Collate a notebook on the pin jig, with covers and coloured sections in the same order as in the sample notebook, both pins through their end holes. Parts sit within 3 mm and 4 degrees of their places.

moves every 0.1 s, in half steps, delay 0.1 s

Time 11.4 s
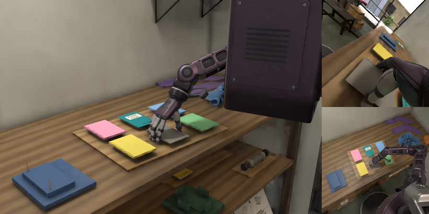C521 R506616495500600497425498434081t513489603i518589604m503590605r489590602l476588586e580542514

hold
hold
Rt500505501i500495501m500495500r500495500l500497502
hold
Rt500499500m500495500r500495500l500497502
Rt500505501i500497501m500501500r500494500l500495502
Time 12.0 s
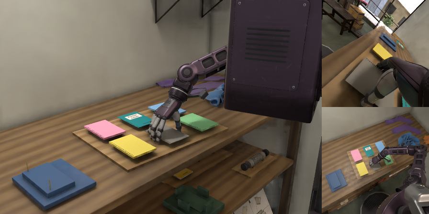C521 R506616495500600497425498434081t513492604i518586605m503585605r490585602l476585587e580542514

Rt500507502m500501500
Rt500508502r500499500l500497501
Ri500497501m500499500
hold
R498494498
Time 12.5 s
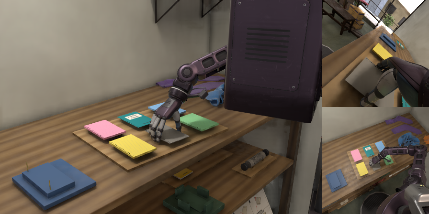C521 R506616495500600497425498434081t513492604i518587605m503585605r489584602l476580589e580542514

R498488498
R500486498
hold
R500496498
hold
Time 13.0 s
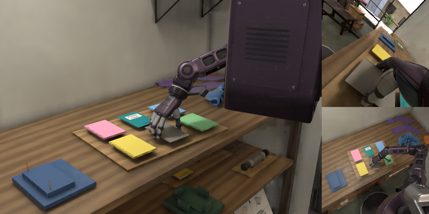C521 R506614495500600497425498434081t513492604i518587605m503585605r489584602l476580589e581541514

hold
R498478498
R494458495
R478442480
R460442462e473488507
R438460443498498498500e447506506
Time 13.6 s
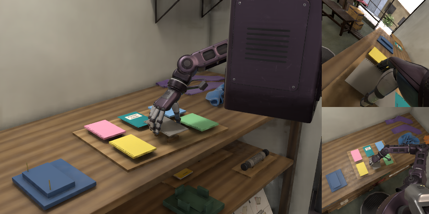C521 R504607494500600497425498434081t513492604i518587605m503585605r489584602l476580589e581539515

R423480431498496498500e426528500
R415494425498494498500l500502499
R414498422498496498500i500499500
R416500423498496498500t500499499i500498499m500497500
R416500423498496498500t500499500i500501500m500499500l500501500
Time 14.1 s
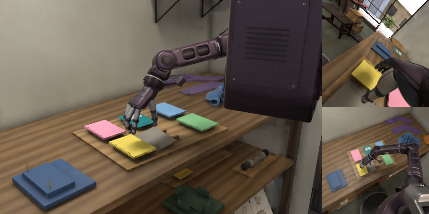C521 R486602477502600496427499432073t513498605i518583606m503585605r489583602l476582589e563545514

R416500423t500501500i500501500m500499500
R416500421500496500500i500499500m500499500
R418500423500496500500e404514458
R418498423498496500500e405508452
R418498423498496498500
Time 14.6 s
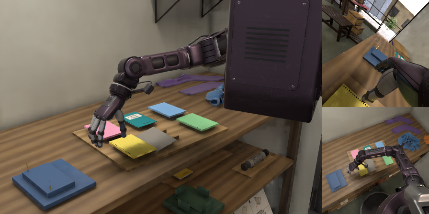C521 R464602458505600495429499429070t513499605i518581606m503583605r489583602l476583589e537552505

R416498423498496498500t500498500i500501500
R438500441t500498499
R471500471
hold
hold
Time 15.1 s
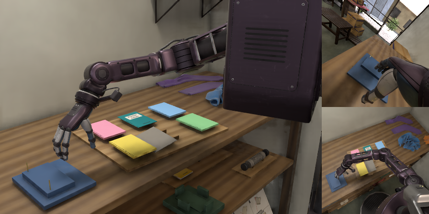C521 R448602443507600493431500428072t513498605i518582606m503582605r489583602l476583589e519553493

hold
hold
R515500512500502502500t500495500i500504500m500504500r500504500l500503498
R535498530500504504500t500492499i500507499m500507500r500508500l500505497
R555498550499506506500r500506500
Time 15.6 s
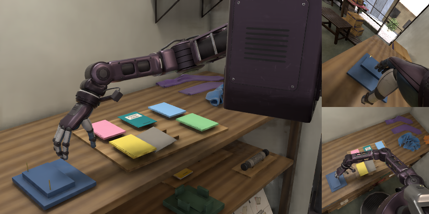C521 R450602445505600493430499428078t513494604i518585605m503585605r489585602l476584588e523553496

R568498561499508506500r500503500l500502499
R575500568499508506500
R577500569499508506500
R577500570499508508500l500501500
R577500572499508508500
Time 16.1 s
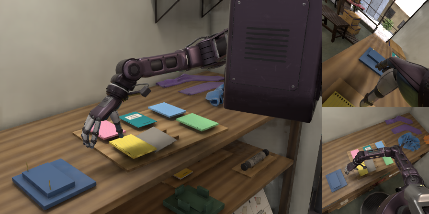C521 R467602462499600493426494433081t513489603i518587605m503589605r489590602l476587586e547552509

R577500570499508506500
R577500570499508506500
R575504568499508506500e592462520
R570508564499508506500
R555514552499506506500
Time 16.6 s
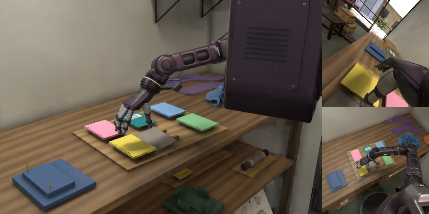C521 R486602480491599492422488439081t513489603i518587605m503589605r489590602l476587586e571544515

R539518534500504504500
R518514518
R506506505500502500500
hold
hold
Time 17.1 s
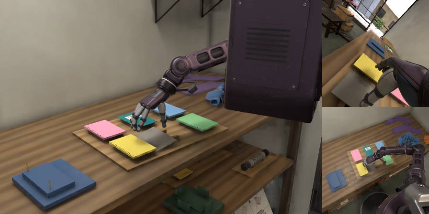C521 R493605486489599492420486441081t513489603i518587605m503589605r489590602l476587586e576543514

hold
R498510498
R498520498
R498526498
R498524498
R498518498
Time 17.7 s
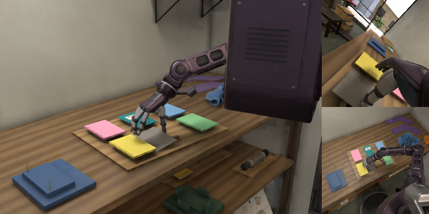C521 R492609486489599492420486441081t513489603i518587605m503589605r489590602l476587586e575545514

R500512500
R500506500
R502504500
R504502500
R508502503
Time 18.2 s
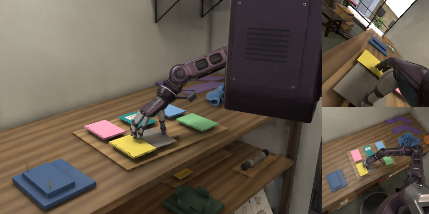C521 R492611487489599492420486442081t513489603i518587605m503589605r489590602l476587586e575546514

R512502505
R513500507
R515500510
R517500510
R517500510
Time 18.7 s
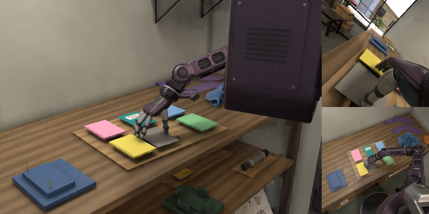C521 R495611489489599492420486441081t513490603i518587605m503589605r489590602l476587586e578544514

R515502510
R513502509
R509500507t500498499
R508500503
R506500503
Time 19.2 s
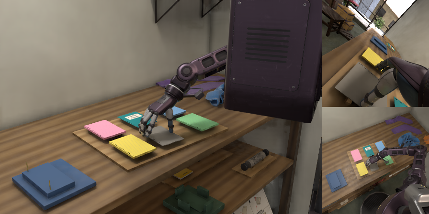C521 R499611491489599492420486442081t513490603i518587605m503589605r489590602l476587586e580543514

R502494500
R500490498
R504486498501500494500
R510488501503500488500t500501500
R514492501508500485500t500501501
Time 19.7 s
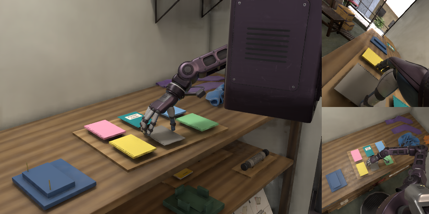C521 R500610492490599492420487441081t513488603i518587605m503589605r489590602l476587586e581542514

R514500501508500485500
hold
hold
R500498498500500498500
hold
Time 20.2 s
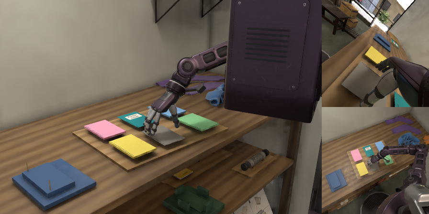C521 R503609493499600496419497441081t513489603i518588605m503589605r489590602l476587586e581540514

hold
hold
R498516498500498500500
R498530496502496500500
R498534496
R498526498
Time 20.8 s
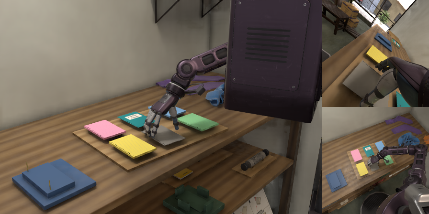C521 R503613492500600497420498440081t513490603i518588605m503589605r489590602l476587586e579543514

R500516498
hold
R500500498
hold
Ri500502499
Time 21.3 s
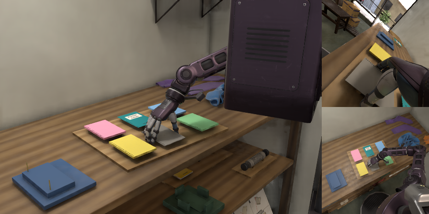C521 R503616492500600497420498440081t513489603i518588605m503589605r489590602l476587586e579544514

Rt500508501i500495501m500495500r500495500l500496502
Ri500496501
Rt500503501i500501500m500495500r500496500l500497502
Rt500505502i500501500m500501500r500496500l500499500
Rt500507502m500501500
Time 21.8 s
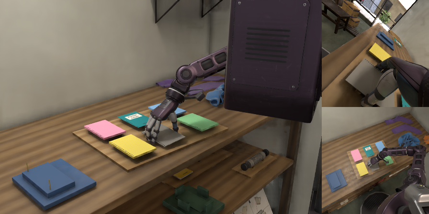C521 R503616492500600497420498440081t513491604i518586605m503585605r489585602l477582589e579544514

Ri500498500r500501500
Rt500506501i500497501r500499500
hold
R498496498
R500488498
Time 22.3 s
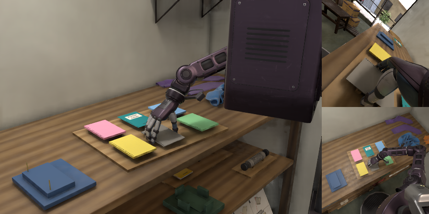C521 R503616492500600497420498440081t513494604i518588605m503586605r489586602l477581589e579544514

R500486498
R500490498
hold
R498498498
hold
Rt499503500i500499500l500499501
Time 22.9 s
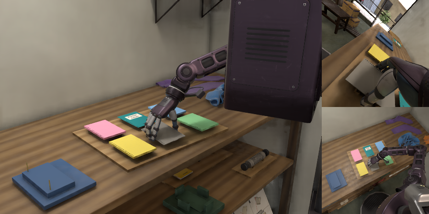C521 R503614492500600497420498440080t513494604i518587605m503586605r489585602l477581589e579543514

R500504498t500501500r500499500l500500501
R500508498t500499500i500501500m500501500r500501500l500501500
Rt500497500i500504499m500504500r500504500l500503498
Rt500495499r500506500l500507496
R498494498m500502500r500504500l500509495
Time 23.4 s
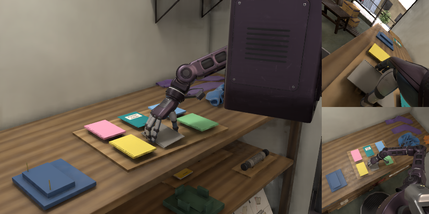C521 R503615492500600497420498440081t513491604i517587605m503589605r489588602l477582589e579543514

R500486498t500499500r500501500l499506497
R500478498
R500476498
R498482498
Rl500499500
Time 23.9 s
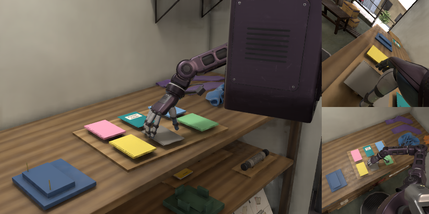C521 R503611492500600497420498440081t513489603i518589604m503590605r489590602l476589585e580542514

hold
hold
Rl500499501
R500506498
R498520498498502502500
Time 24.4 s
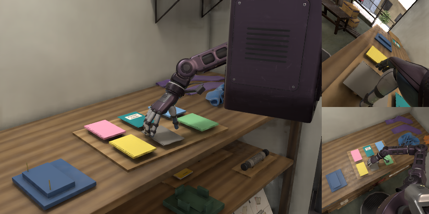C521 R503611492500600497420498440081t513490603i518589604m503590605r489590602l476588586e580541514

R496526498l500501500
R496524498
R498516496
R500508498
R500502498
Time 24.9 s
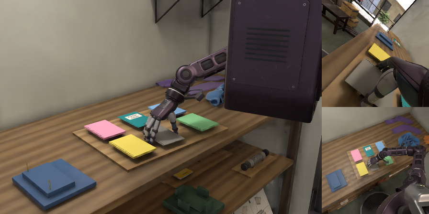C521 R502616492499600496420497441081t513489603i518589604m503590605r489590602l477587586e579544514

hold
hold
Rt500505501i500495501m500495500r500494500l500496502
hold
Rm500495500r500494500
Rt500505501m500500501r500495500l500499501
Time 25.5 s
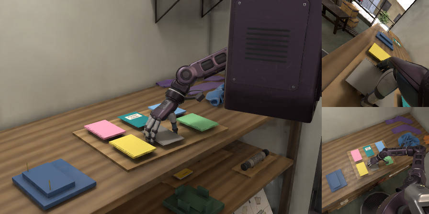C521 R502616492499600496420497441081t513492604i518586605m503585605r489585602l477581589e579544514

Rt500506502i500497501m500501500
Rr500499501
Rr500499501
hold
R500496498r501500500
R500488498
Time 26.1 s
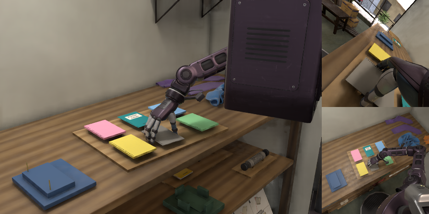C521 R502616492499600496420497441081t513492604i518586605m503586605r489584602l477581589e579544514

R498486498
hold
R500498498
hold
hold
R498480498
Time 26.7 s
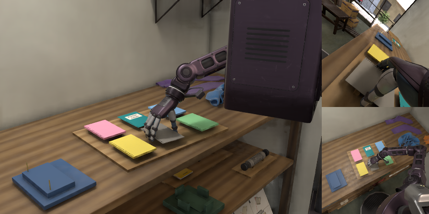C521 R502614492499600496420497441081t513492604i518587605m503586605r490585602l477581589e580543514

R496458496e503476506
R482442482
R465440466500498498500
R441458446500496498500
R427478434500494498500
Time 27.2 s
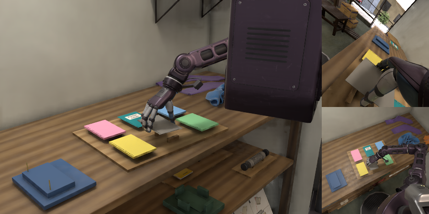C521 R499604489499600496420497440081t513492604i518587605m503586605r490585602l477581589e578540515

R417492427500492500500
R417498425500492500500
R419500425500492500500
R419500425500492498500
R419498425500492498500e401520469
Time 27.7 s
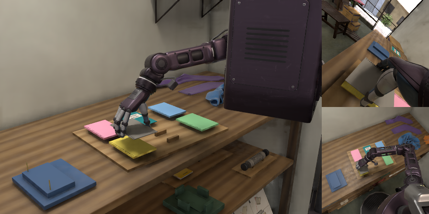C521 R477602470501600496424498435081t513492604i518587605m503586605r490585602l477581589e552551511

R419498425500492500500e403514464
R419498425500492500500
R420500423500492500500
R420500423500494500500
R419498425500494500500t500504501r499499500
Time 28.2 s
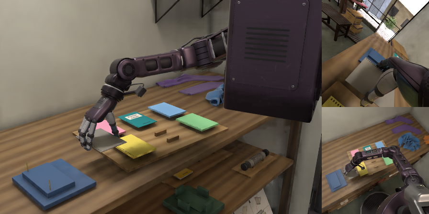C521 R459602454503600496429499430081t513492604i518587605m503586605r490585602l477581589e532554502

R421498427
R425500430
R436506439
R447512448
R464518464
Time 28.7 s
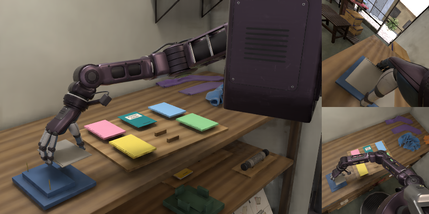C521 R440602436504600496431500428081t513492604i518587605m503586605r489585602l477581589e512554485

R482520480
R495514493
R500506498
hold
hold
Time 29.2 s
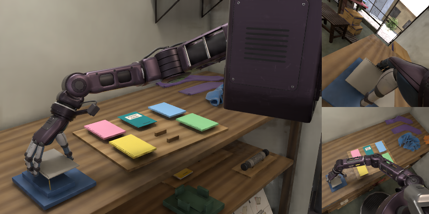C521 R435606431503600496431499428081t513492604i518587605m503586605r489585602l477581589e508556478

hold
R500502498500498502500
R500504500
R500506500
R500506498
R500508498
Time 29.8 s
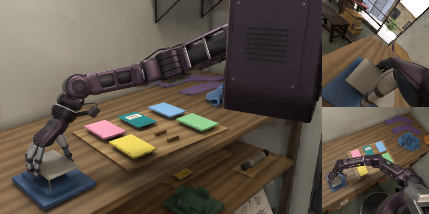C521 R435607432503600495431499427081t513492604i518587605m503586605r489585602l477581589e508556478

R500508498
R500506498
hold
R502500498
hold
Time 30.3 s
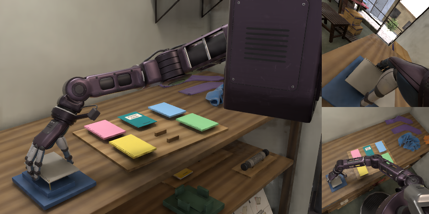C521 R434609432503600495431498427081t513492604i518587605m503586605r489585602l477581589e508557477

hold
hold
Rt499505501i500496501r501498501
hold
R502500498
Rr500499500
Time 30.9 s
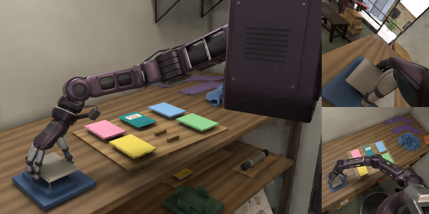C521 R435609432503600495431499427081t513492604i518586605m503586605r490585602l477581589e509557477

hold
hold
R502506498496500504500
R502514498493502509500
R502518498493502511500
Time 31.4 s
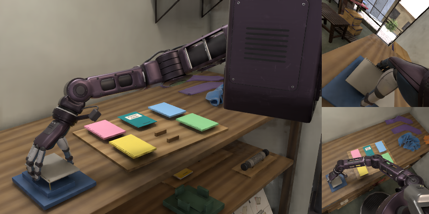C521 R435610432500600493431495428081t513493604i518586605m503586605r489585602l477581589e510559478

R502514498495500510500
R502510498495500506500
hold
R500500498
hold
